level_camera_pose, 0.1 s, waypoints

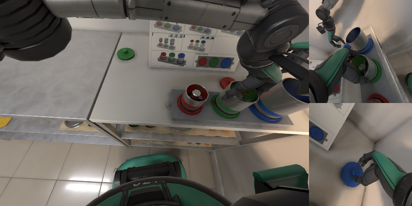R 536 292 354, -1 100 0, 5 0 100, 39, tips 15 20 124, 24 74 125, 6 74 125, -10 40 66, -21 39 60. L 274 256 180, 1 100 1, -99 2 -16, 78, tips 14 -2 125, 21 -96 127, 4 -93 125, -12 -93 122, -28 -94 108. Base. Camera 353, 3 87 50, 100 -4 0
R634573338499600500505500600039t500500500i500500500m500500500r500500500l500500500 L569564295501600501401502484078t500500500i500500500m500500500r500500500l500500500 B500500500

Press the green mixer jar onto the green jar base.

Rr500500499l500500499 L568567295500600501401500483063t502454493i499522502m500519498r500499500
